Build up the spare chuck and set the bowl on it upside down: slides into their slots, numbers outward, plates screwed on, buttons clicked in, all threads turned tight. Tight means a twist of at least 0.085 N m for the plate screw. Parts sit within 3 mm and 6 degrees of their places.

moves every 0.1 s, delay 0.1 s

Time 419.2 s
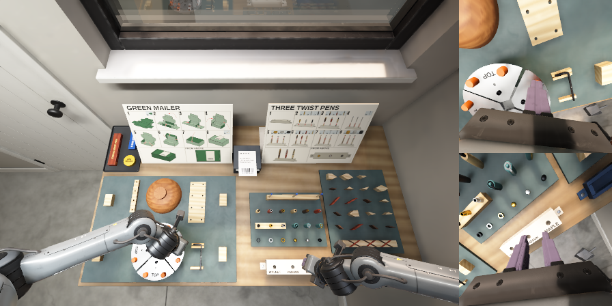C569 R571712225500600500589500454027e639601220 L453720244500600500587500450000e382626226 E500569

L499492470
L499497462
L500502464
L500507479
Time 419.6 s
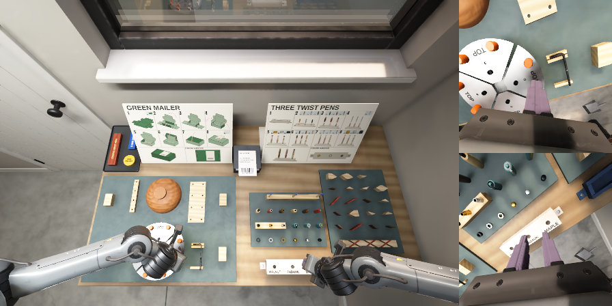C569 R571712225500600500589500454027e639601220 L453718229500600500587500451000e378624220 E500569

L500510493
L500510501
L500512501
L501511501
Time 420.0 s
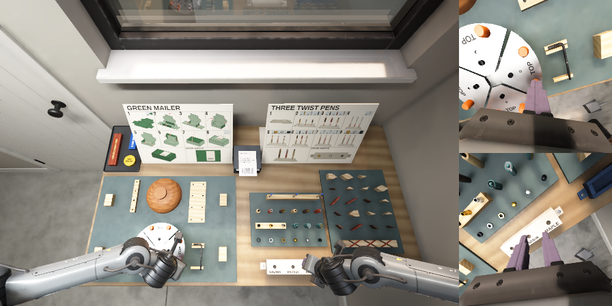C569 R571712225500600500589500454027e639601220 L452720227500600501587500450000e378624219 E500569

L500508501
L500502501
L499496499
L489492490
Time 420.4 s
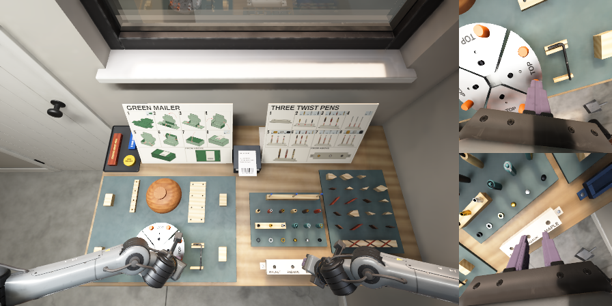C569 R571712225500600500589500454027e639601220 L452720227500600500587501451000e377624219 E500569

L479491480
L473497474
L475503475
L485507485
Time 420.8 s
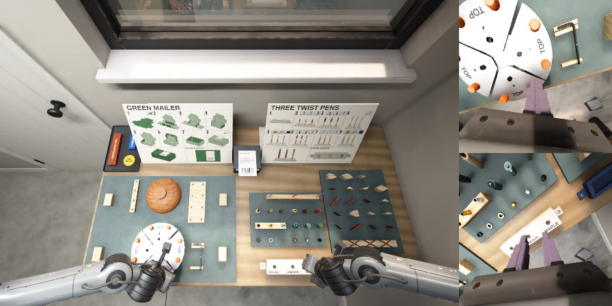C569 R571712225500600500589500454027e639601220 L442718217499600500587501451000e368613214 E500569

L495510496
L500510501
L499512500
hold
